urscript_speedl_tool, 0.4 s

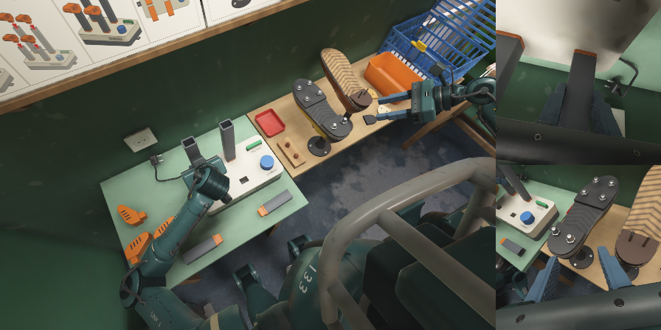R 401 551 445, -75 62 23, 31 1 95, 52. L -140 662 308, -33 75 57, -86 0 -51, 34. Base. Camera 797, 1 90 43, 100 -2 0

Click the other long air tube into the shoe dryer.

speedl(in_tool([0.000, 0.000, 0.000, 0.00, 0.00, 0.00]), a=5) # right
rq_move(135) # right
speedl(in_tool([-0.010, 0.002, -0.008, 0.00, 0.01, 0.00]), a=5) # left
rq_move(208) # left
set_base([0.000, 0.000, 0.000])
